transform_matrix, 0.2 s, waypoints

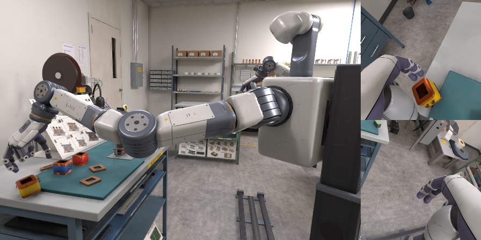R 468 -368 1125, 0 -1 -100, 100 0 0, 66, tips 15 6 125, 24 87 126, 6 87 126, -9 40 66, -21 39 60. L 551 712 963, 14 -21 -97, 0 -98 21, 77, tips 15 -1 125, 24 -93 125, 7 -93 125, -10 -40 66, -21 -39 59. Base. Camera -257 814 1223, 73 -66 -18, -66 -75 2
right matrix: 0.002 1.000 0.005 0.468 1.000 -0.002 -0.007 -0.368 -0.007 0.005 -1.000 1.125; gripper: 0.066; thumb: 0.015 0.006 0.125; index: 0.024 0.087 0.126; middle: 0.006 0.087 0.126; ring: -0.009 0.040 0.066; little: -0.021 0.039 0.060
left matrix: 0.991 -0.004 0.137 0.551 0.025 -0.977 -0.212 0.712 0.134 0.213 -0.968 0.963; gripper: 0.077; thumb: 0.015 -0.001 0.125; index: 0.024 -0.093 0.125; middle: 0.007 -0.093 0.125; ring: -0.010 -0.040 0.066; little: -0.021 -0.039 0.059
base: 0.000 0.000 0.000

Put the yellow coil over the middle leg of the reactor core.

right matrix: 0.002 1.000 0.005 0.468 1.000 -0.002 -0.008 -0.368 -0.008 0.005 -1.000 1.125; gripper: 0.067; index: 0.024 0.088 0.126; ring: -0.010 0.040 0.065; little: -0.021 0.039 0.059
left matrix: 0.987 0.045 0.156 0.534 0.078 -0.974 -0.213 0.733 0.142 0.222 -0.965 0.953
